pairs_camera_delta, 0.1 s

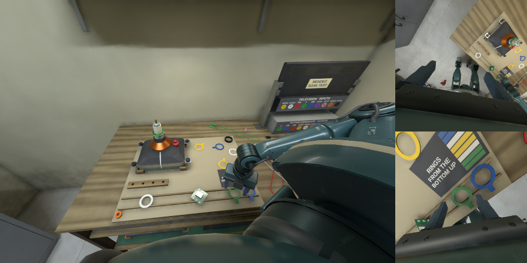R 155 236 544, -1 77 63, 92 26 -31, 65. L -416 -111 166, 0 78 63, 82 -36 44, 110. Base. Head -34 39. Camera 582, 0 -78 -62

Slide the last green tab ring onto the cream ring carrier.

R: position x=+2 y=+4 z=+3 rotation rx=+0.0 ry=+0.7 rz=-0.1 | L: position x=+0 y=+0 z=+0 | base forward=+0 left=+0 turn_left=+0.0 | head pan=+0.1 tilt=+0.0
